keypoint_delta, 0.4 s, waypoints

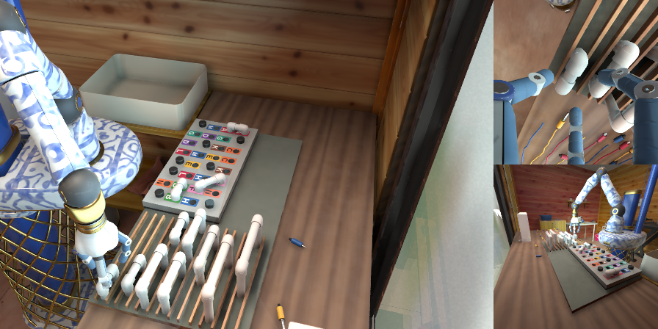R -312 825 599, 0 100 0, 97 0 -26, 60, tips 0 -38 146, 33 19 147, -33 19 147. Base. Camera 920, 0 65 76, 100 -1 0

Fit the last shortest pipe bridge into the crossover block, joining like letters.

R500504500504500498495500501t500503500i498499500m503499500 B500500500
